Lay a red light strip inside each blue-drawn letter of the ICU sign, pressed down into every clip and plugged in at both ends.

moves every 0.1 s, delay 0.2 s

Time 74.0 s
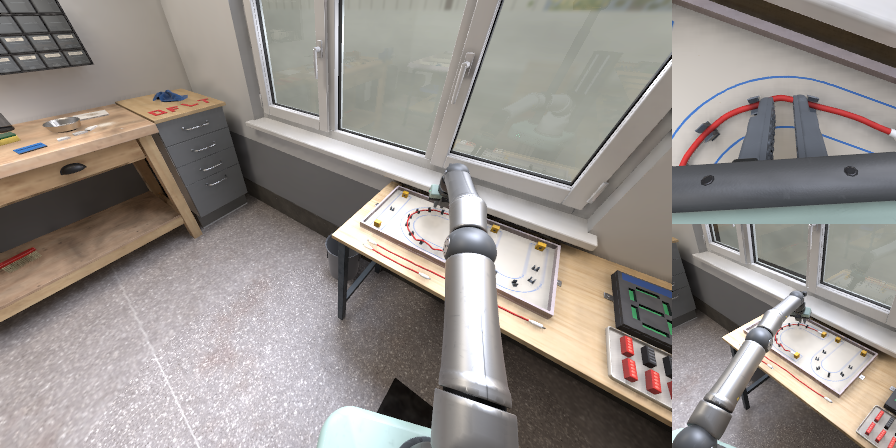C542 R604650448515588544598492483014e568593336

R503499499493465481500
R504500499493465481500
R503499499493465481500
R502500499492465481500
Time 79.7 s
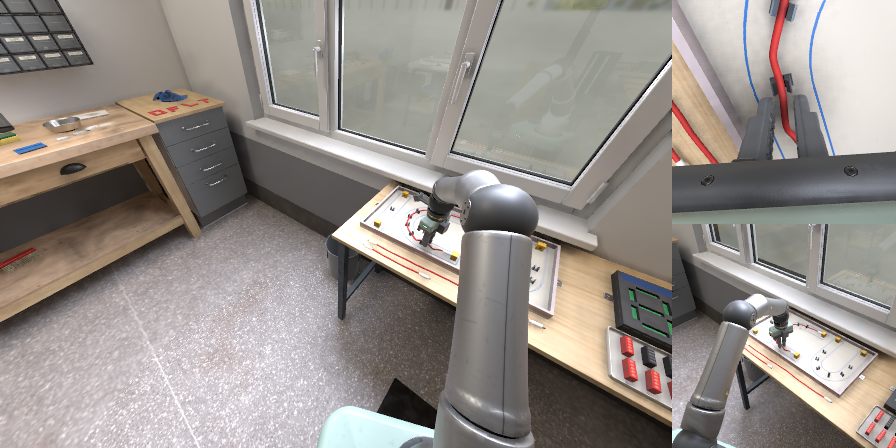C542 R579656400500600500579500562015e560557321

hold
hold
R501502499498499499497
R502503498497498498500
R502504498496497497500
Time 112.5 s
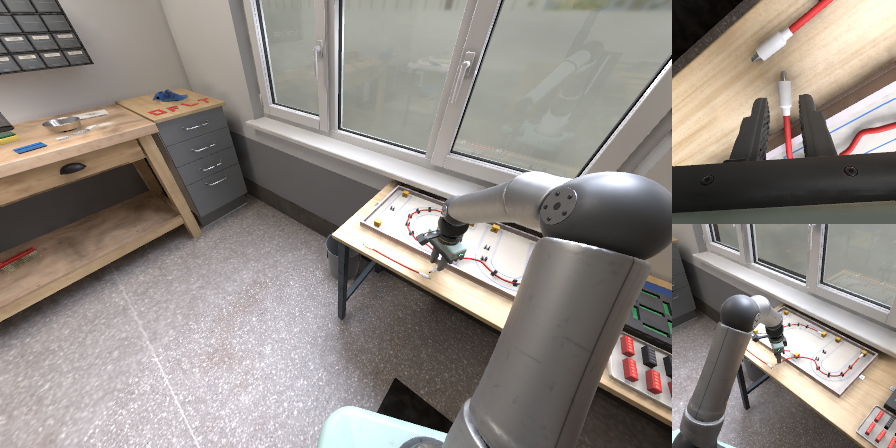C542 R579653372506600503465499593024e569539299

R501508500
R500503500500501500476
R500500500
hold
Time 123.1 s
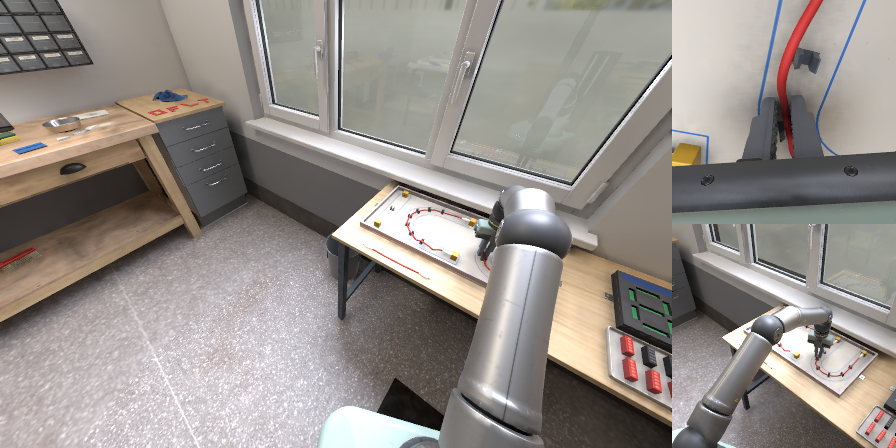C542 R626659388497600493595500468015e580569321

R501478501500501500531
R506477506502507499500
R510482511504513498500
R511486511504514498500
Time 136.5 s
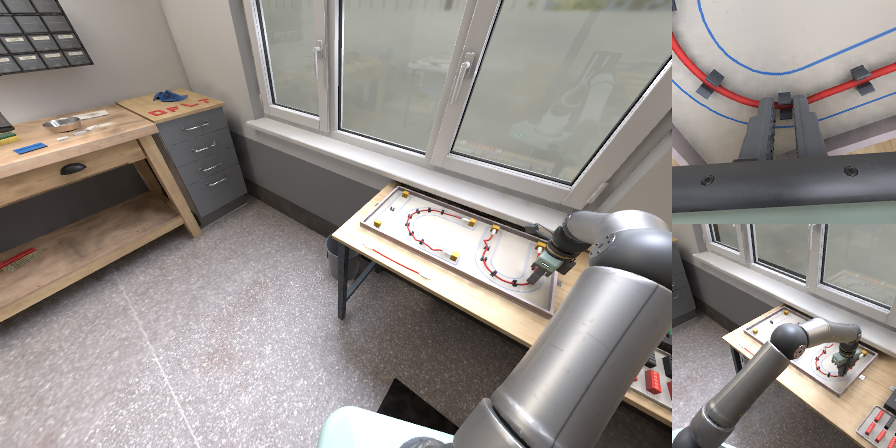C542 R653658361500600500584500555014e599560300

R502479502500498500500
R512482514500489500500
R522495525500480500500
R524501526500478500500
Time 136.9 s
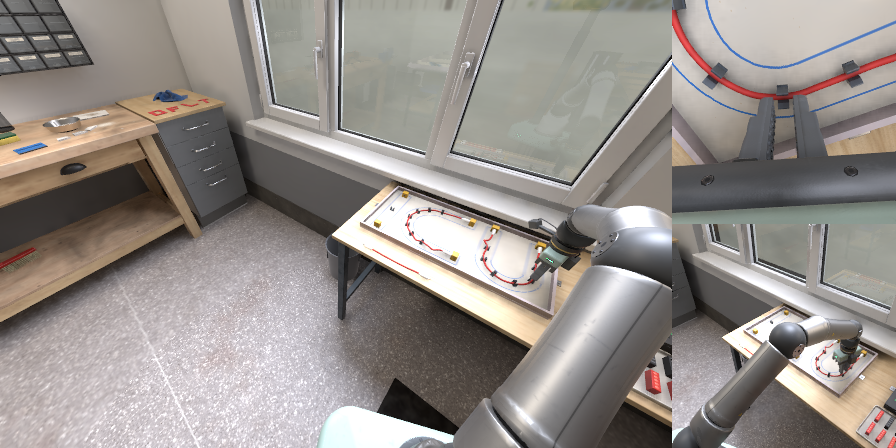C542 R654652362500600500582500558014e598559299

R519501521500482500500
R510507512501490500500
R503513504
R500514500500500499500
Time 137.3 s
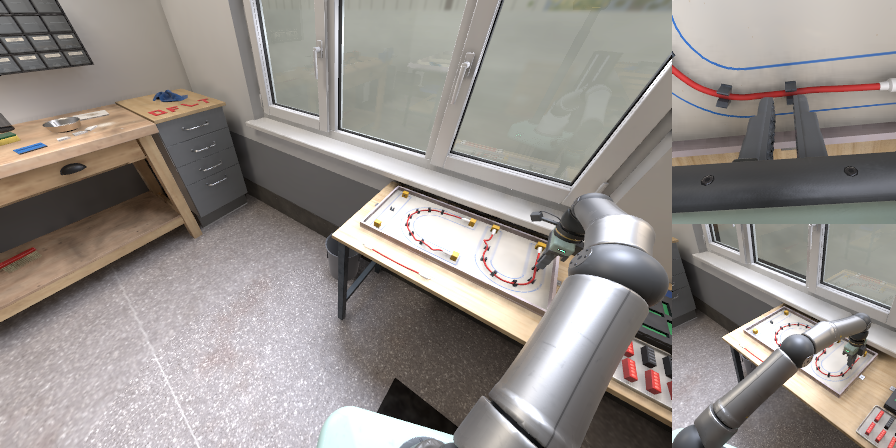C542 R663652372499600500562501579014e604574305

R500514500
R500508500
hold
hold
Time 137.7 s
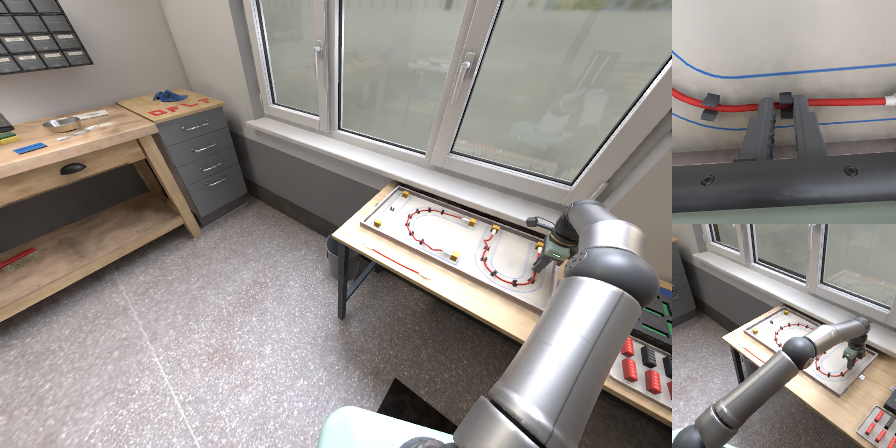C542 R663658372500600500561500579014e605577306

R500488500500500500509
R500476500
R500480500
R500494500
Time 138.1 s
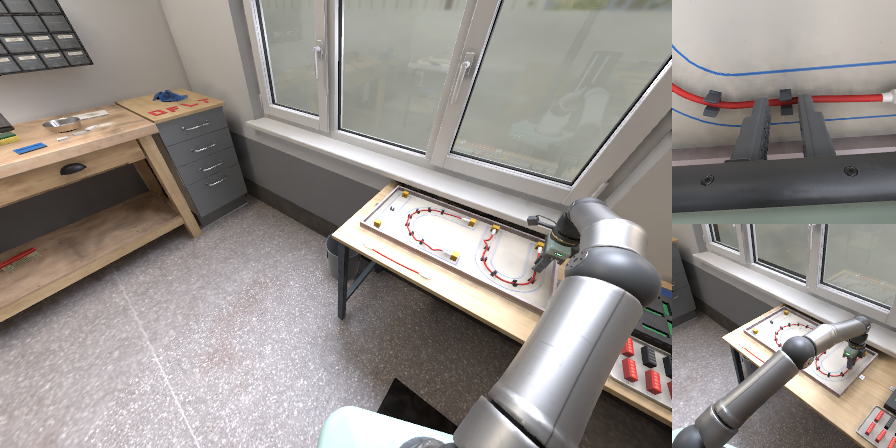C542 R663654372500600500561500579023e605576306

hold
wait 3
R490485500498500498500
R477471500496500495500
R461474500493500491500
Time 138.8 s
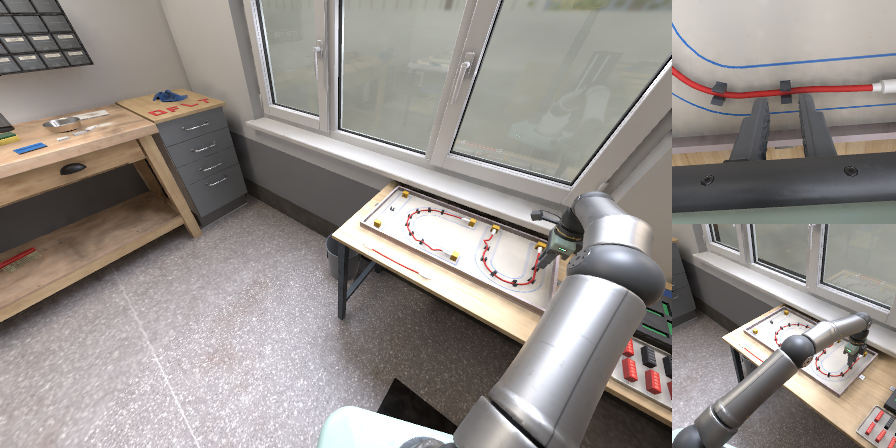C542 R663651372500600500561500579023e604575305

R450489499491500488500
R443497500490500487500
R442500499489500486500
R442502500489500486500
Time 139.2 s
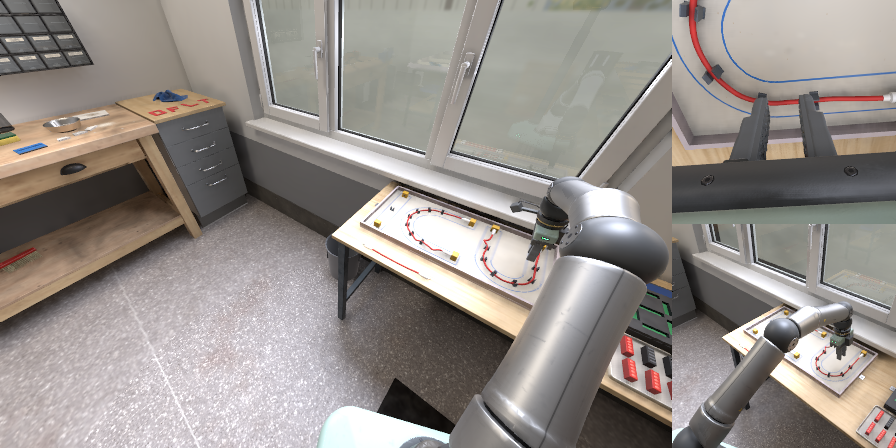C542 R647642372513599491561500579023e590559306

R442502500489500486500
R442503500489500487500
R442503500488500487500
R442502499488500486500
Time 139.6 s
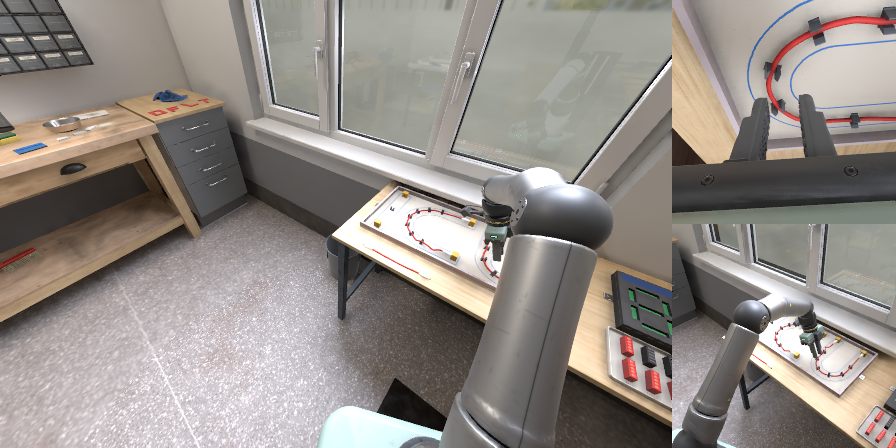C542 R621642372533591476561499579023e569550311

R442503500489500486500
R442502500489500487500
R442502499489500487500
R443503499489500486500
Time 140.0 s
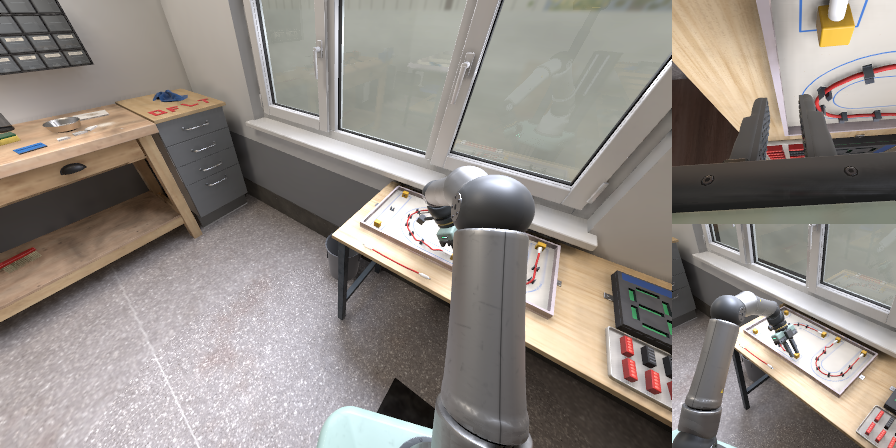C542 R596643372551577462561499580023e551552318

R445506500490501487500
R459513500494501492500
R474517499497500497500
R488512499
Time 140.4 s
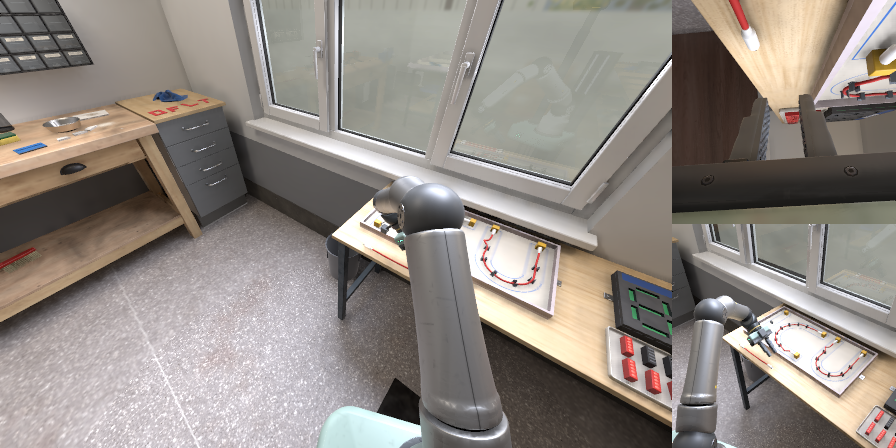C542 R570645372565558451561500579023e533561326

R496505500
hold
hold
R504510498499500499500
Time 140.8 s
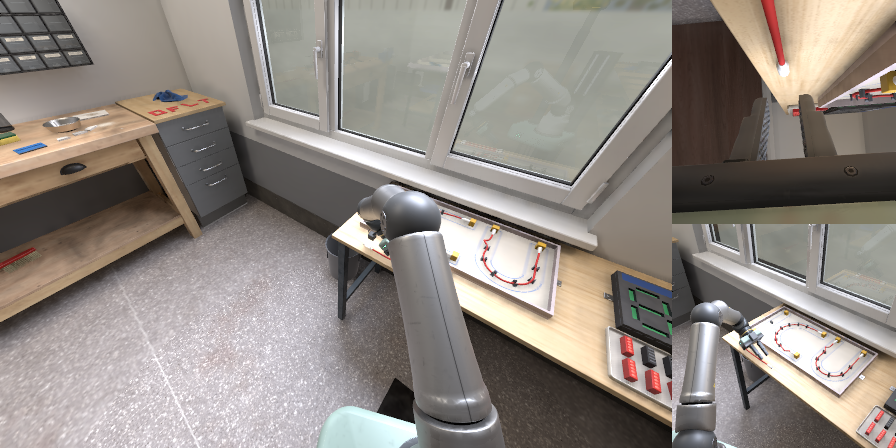C542 R563650371567554449561500580023e529565328

R508520495498500497500
R507519496
R503512497
R501509499
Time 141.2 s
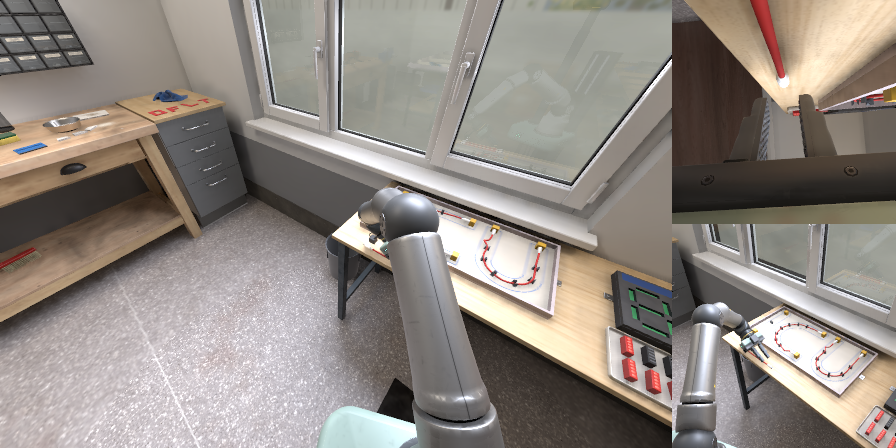C542 R565654370568552448561500579023e529568330

R501509499
hold
R500501500
R500500500500500500477
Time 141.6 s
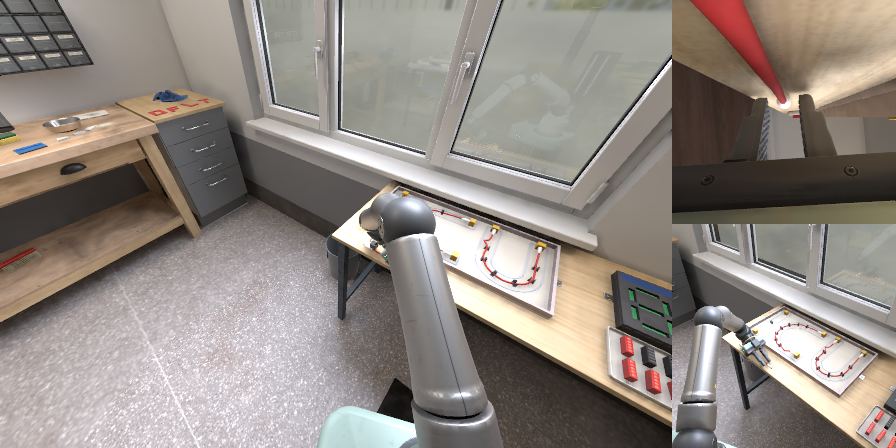C542 R566659370568552448561500579023e529570331

hold
hold
hold
hold
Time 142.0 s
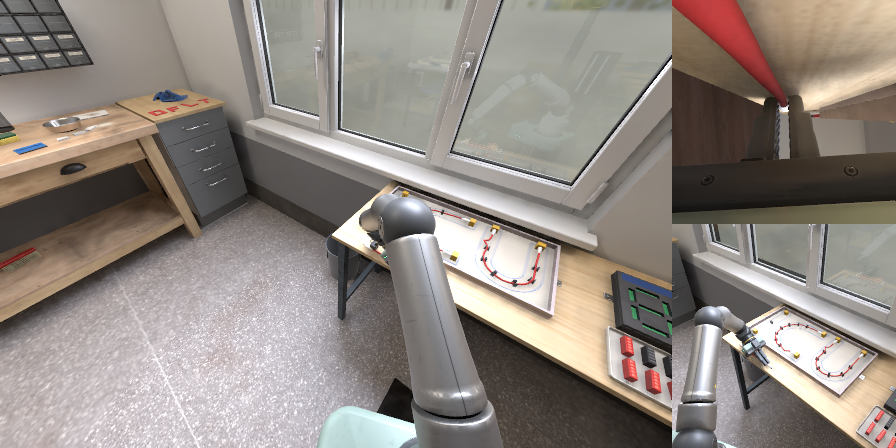C542 R566659370568552448561500579005e529570331

hold
R500489500
R500476501500499500500
R500468506500494501500
R500467515501488503500
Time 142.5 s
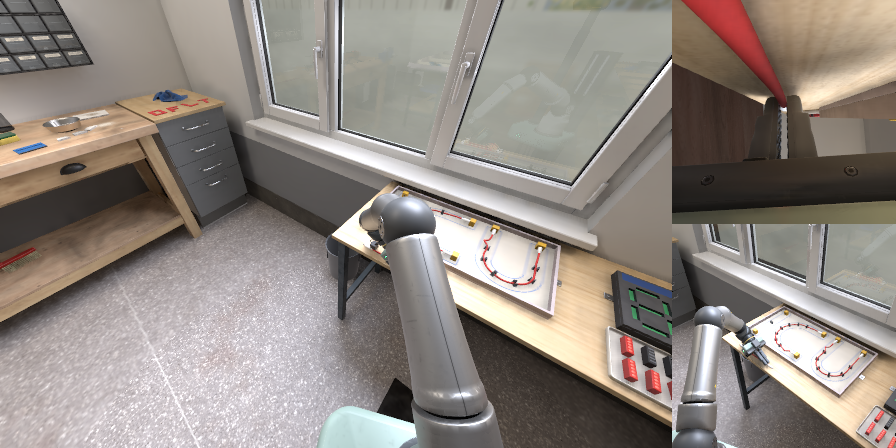C542 R566657369568552448561500579005e529569330

R499474530502482506500
R500485545502477508500
R500492552502475507500
R500493553503474505500
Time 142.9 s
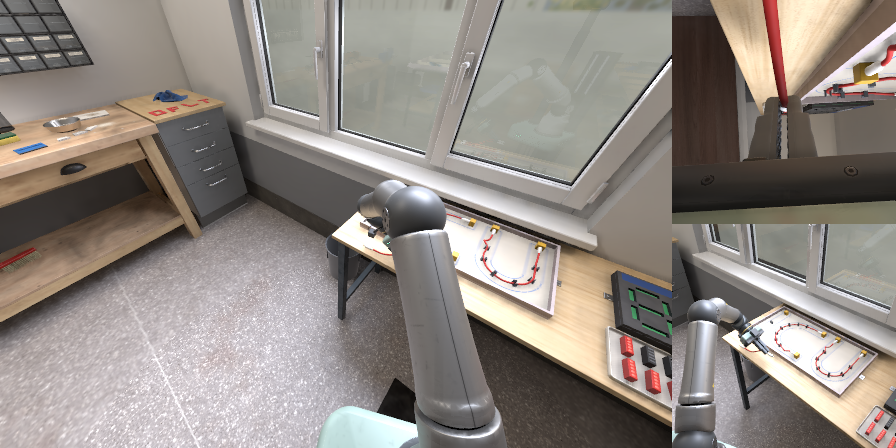C542 R566644377573556461546501589005e529561325

R499495554503473502500
R499495554503472500500
R499496554502472499500
R499497554502473497500
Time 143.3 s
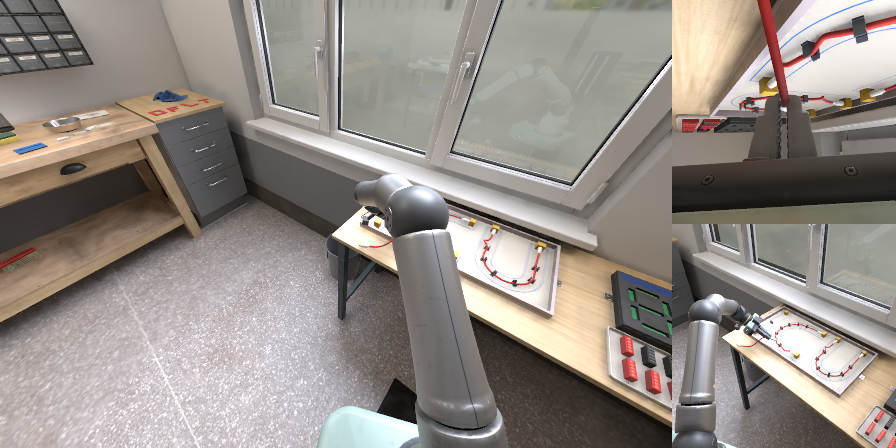C542 R566641400577563492509501600005e530561326

R499501554502473496500
R498503554502473496500
R498508554501474497500
R497512553501474497500
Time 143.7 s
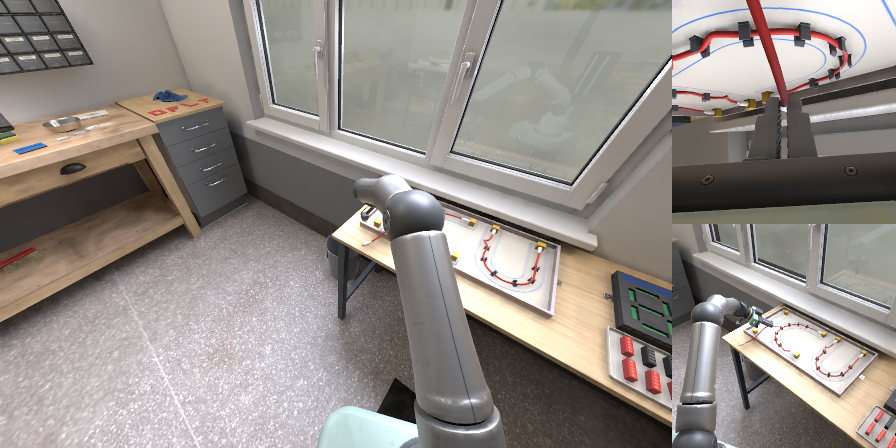C542 R565640424576560526468500595005e530565328

R497516552502474498500
R497519549502476499500
R503522543502482500500
R508522536502488500500
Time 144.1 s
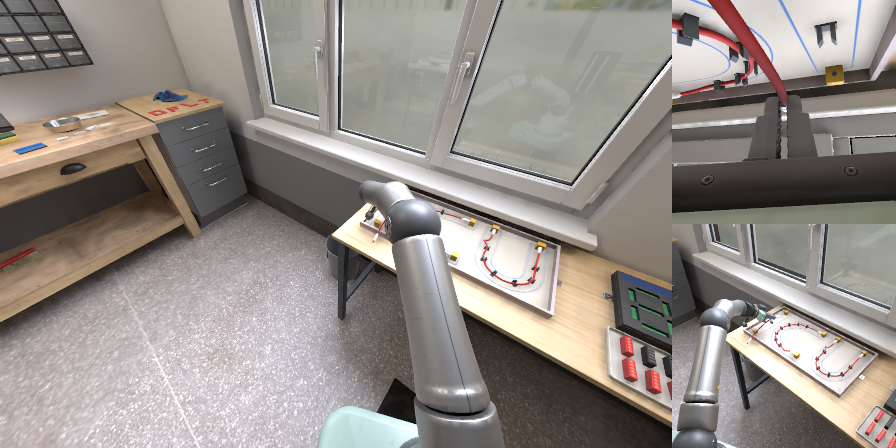C542 R564644447563556554435501576005e534574333

R511521527501493500500
R512517519
R508510510
hold
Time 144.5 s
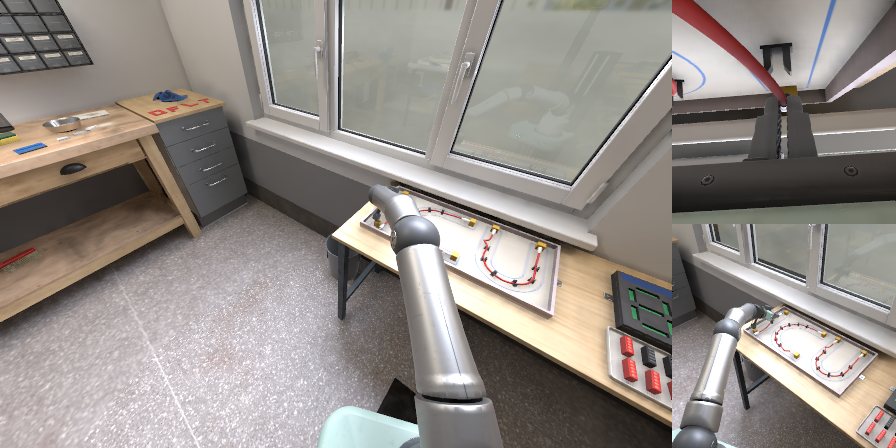C542 R566653463551555566421500561005e540590339

hold
hold
hold
hold
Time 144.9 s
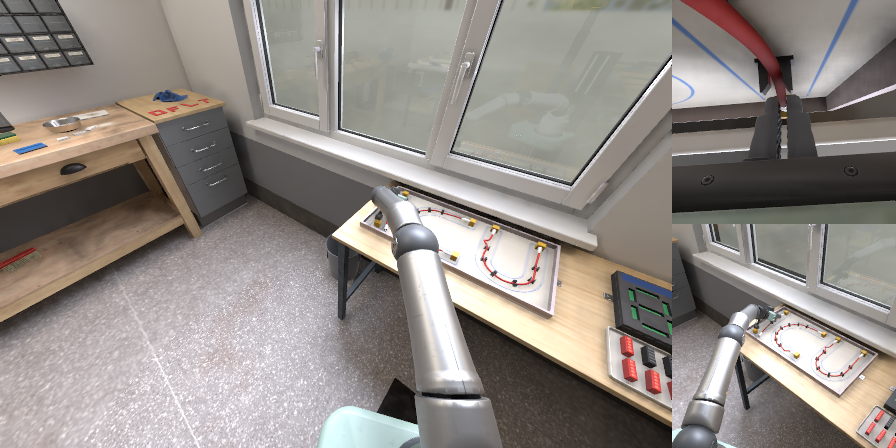C542 R568655466551555566421500561005e541596340

hold
hold
R502499502
R503499503
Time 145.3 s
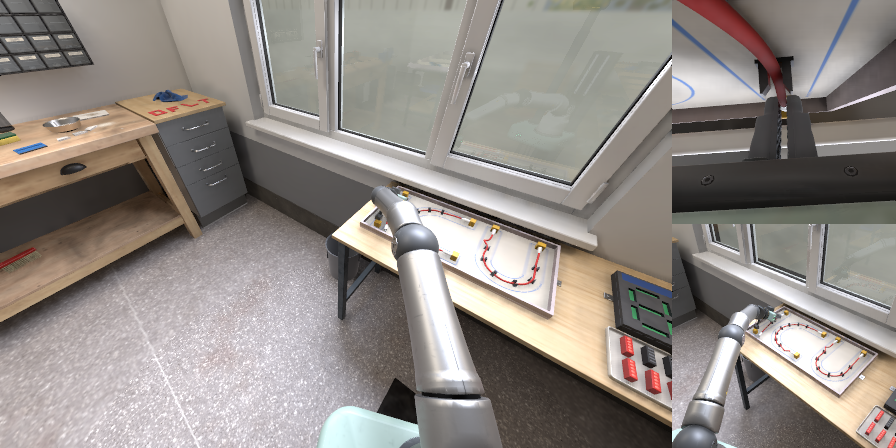C542 R568655466551555566421500561005e541596340

R503500503
R502499503
R502500502
R502500503
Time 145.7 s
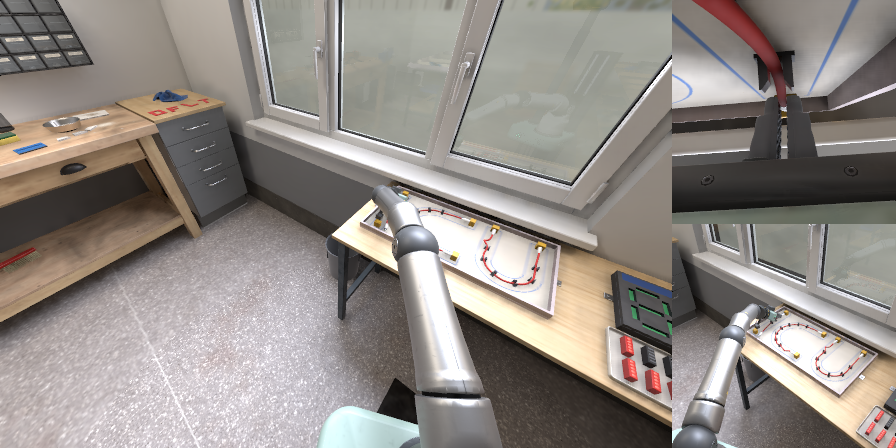C542 R569655467551555566421500561005e542598341

R504500504
R505500505
R507500505
R508500505
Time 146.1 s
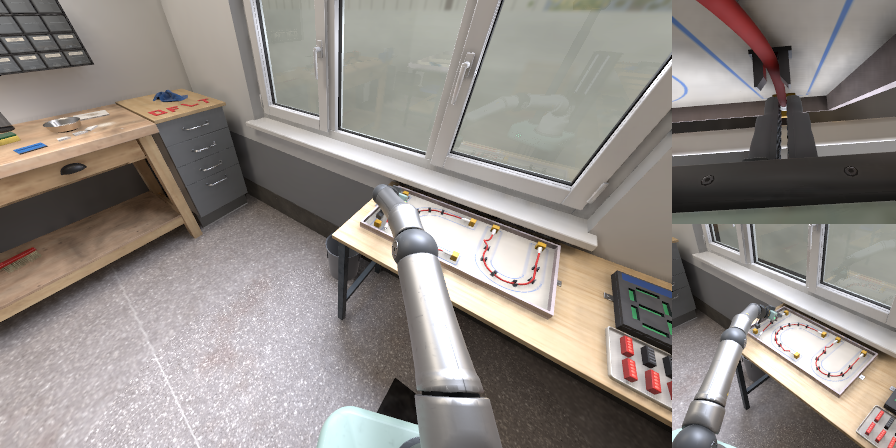C542 R570655468551555566421500561005e542600341

R509499506
R510499506
hold
R510500505502501498500
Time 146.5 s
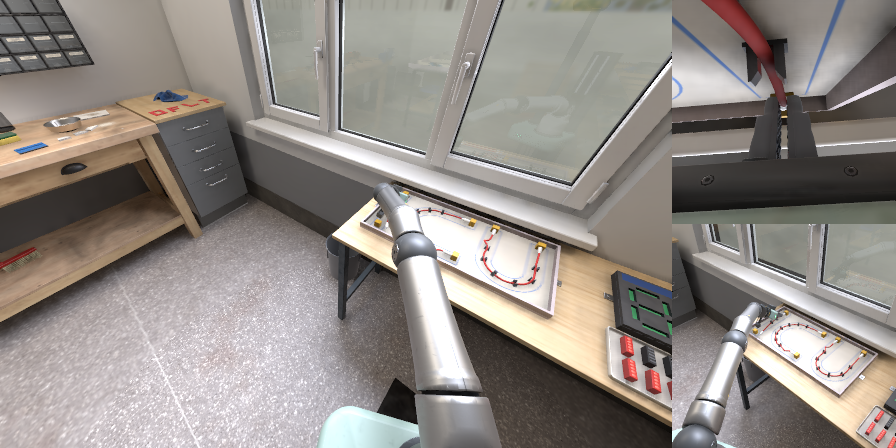C542 R570655469550556566421500561005e543604342

hold
hold
hold
hold
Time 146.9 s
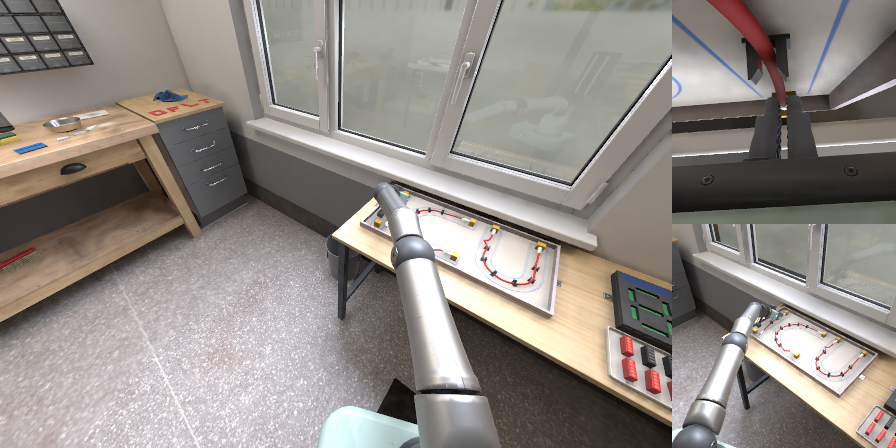C542 R571655469551556565421500562005e543607342

R504499501501500499500
R501500499500500500510
hold
hold
